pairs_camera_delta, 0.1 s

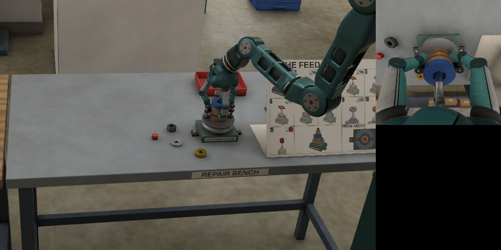R 98 -50 1982, -9 85 53, 94 25 -23, 50, tips 0 -31 152, 29 17 152, -31 18 152. Base. Camera 1087, 9 -84 -53

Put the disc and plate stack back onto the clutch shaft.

position x=+0 y=+3 z=+2 rotation rx=+0.1 ry=+0.0 rz=+0.1 grip=-15 thumb thumb_x=+0 thumb_y=+29 thumb_z=-14 index index_x=-43 index_y=-18 index_z=-26 middle middle_x=+43 middle_y=-21 middle_z=-27 | base forward=+0 left=+0 turn_left=+0.0
